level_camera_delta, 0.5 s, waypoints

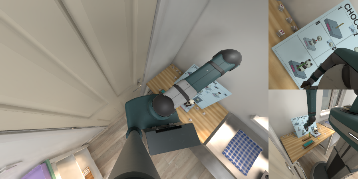R 526 896 348, 14 98 -11, 68 -1 73, 0, tips 15 37 124, 16 56 126, 6 44 69. Base. Camera 1027, 0 93 36, 100 0 0

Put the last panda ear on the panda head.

R555459404494515492500t501504499i501496499m500500500 B500500500
